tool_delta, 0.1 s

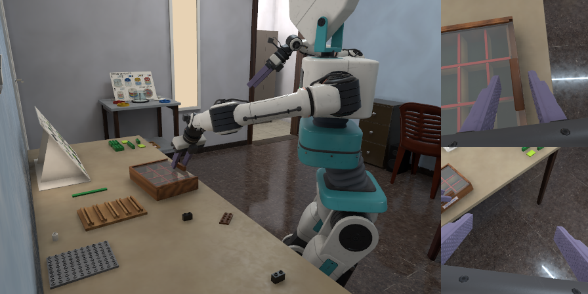R 155 176 1534, -67 73 11, 27 11 96, 128. L -168 481 1272, -34 81 47, 80 -1 60, 43. Base. Camera 553, 0 30 95, 100 -1 0

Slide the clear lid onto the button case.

R500500500 L514501473500500500517 B500500500
